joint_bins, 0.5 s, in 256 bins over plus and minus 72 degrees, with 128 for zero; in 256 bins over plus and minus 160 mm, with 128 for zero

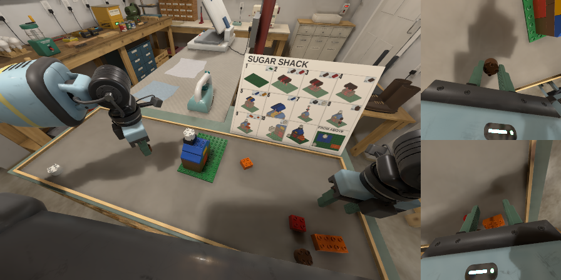R joints 124 70 -98 138 -89 88 73, 349 -282 64, 1 0 -100, -9 -100 0, 51. L joints 124 59 -96 121 -86 89 13, 428 267 81, 0 1 -100, -74 -67 0, 31. Torso joints 416. Base. Head 10 49. Camera 187 11 441, 65 11 -75, 17 -99 0

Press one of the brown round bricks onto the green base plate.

128 128 128 128 128 128 127 119 128 127 128 128 128 128 128 0 128 106 180 119 128 128
